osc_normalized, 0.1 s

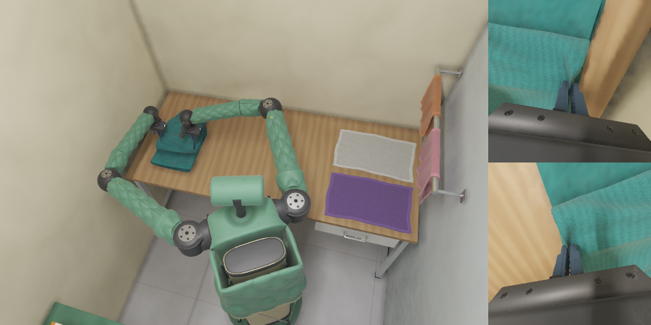R 835 129 926, 0 0 -100, 54 84 0, 4. L 945 324 922, 0 -1 -100, 54 84 0, 7. Base. Camera -567 40 2698, 54 -7 -84, -28 -96 -10

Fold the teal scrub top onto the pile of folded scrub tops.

[-0.033, 0.023, 0.005, 0.000, 0.000, 0.000, 0.98, -0.031, 0.027, 0.011, 0.000, 0.000, 0.000, 0.86, 0.000, 0.000, 0.000]
